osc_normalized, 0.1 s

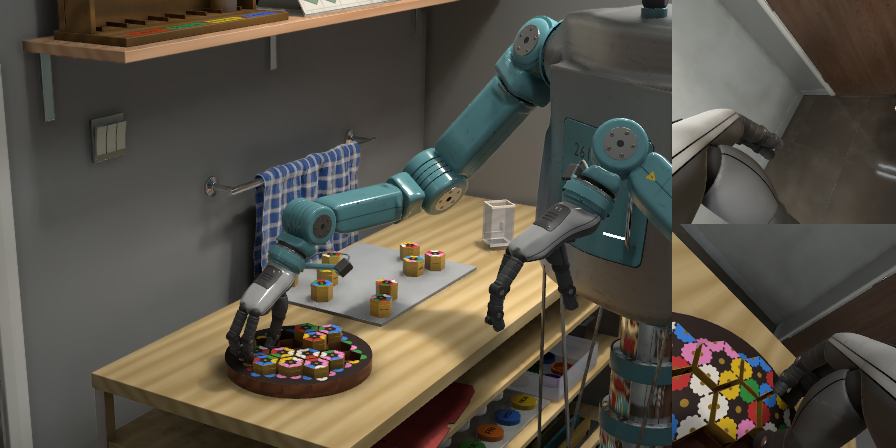R 572 -280 45, 9 -11 -99, 92 39 4, 35, tips 15 20 124, 22 71 126, 4 71 125. L 412 216 258, 0 0 -100, -100 0 0, 96, tips 15 12 123, 21 -106 124, 4 -106 125. Base. Camera 1230 1255 767, -44 -85 -29, -89 46 0

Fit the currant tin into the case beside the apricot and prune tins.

[-0.003, -0.003, 0.040, 0.000, 0.000, 0.000, 0.16, 0.000, -0.010, 0.000, 0.001, 0.016, 0.000, 0.000, 0.012, 0.000, 0.000, 0.000, 0.000, 0.000, 0.000, 0.000, -1.00, 0.000, 0.000, 0.000, 0.000, 0.000, 0.000, 0.000, 0.000, 0.000, 0.000, 0.000, 0.000]
